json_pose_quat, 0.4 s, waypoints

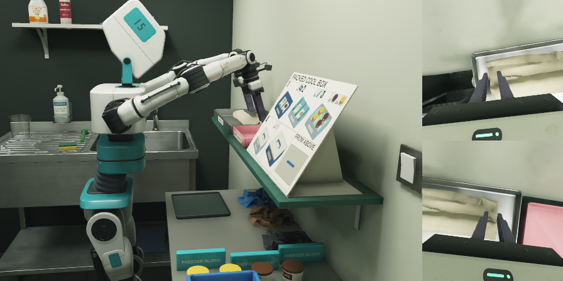R 630 -84 369, 32 0 -95, 0 -100 0, 27. L 640 167 369, 30 0 -95, 0 -100 0, 27. Base. Camera 178 -1683 673, 14 96 -24, 99 -14 1
{"right": {"position": [0.630, -0.084, 0.369], "rotation": [0.000, 0.987, -0.001, 0.162], "gripper": 0.027}, "left": {"position": [0.640, 0.167, 0.369], "rotation": [0.001, 0.988, -0.001, 0.153], "gripper": 0.027}, "base": [0.000, 0.000, 0.000]}

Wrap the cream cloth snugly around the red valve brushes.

{"right": {"position": [0.641, -0.080, 0.394], "rotation": [0.002, 0.979, -0.001, 0.204], "gripper": 0.033}, "left": {"position": [0.650, 0.164, 0.393], "rotation": [0.002, 0.981, -0.001, 0.194], "gripper": 0.033}}
